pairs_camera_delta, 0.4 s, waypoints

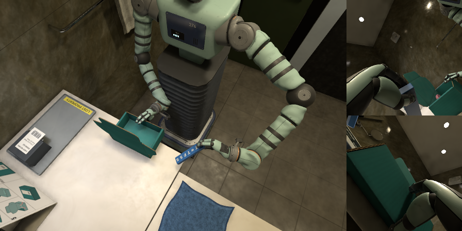R -163 46 1017, -61 77 -17, -8 -27 -96, 81, tips 12 -10 103, 18 90 104, 3 89 105. L 111 122 821, -81 10 57, 54 52 67, 9, tips 14 -27 104, 16 -49 105, 4 -48 104. Base. Camera 1757, -2 -49 -87

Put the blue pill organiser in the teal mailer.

R: position x=+16 y=-25 z=-1 rotation rx=+1.1 ry=+1.0 rz=-1.7 thumb thumb_x=+0 thumb_y=+0 thumb_z=+0 index index_x=+0 index_y=+1 index_z=+0 middle middle_x=+0 middle_y=+0 middle_z=+0 | L: position x=+0 y=+0 z=+0 grip=-9 thumb thumb_x=+1 thumb_y=-21 thumb_z=-8 index index_x=+0 index_y=+16 index_z=-7 middle middle_x=+0 middle_y=+5 middle_z=-2 | base forward=+0 left=+0 turn_left=+0.0
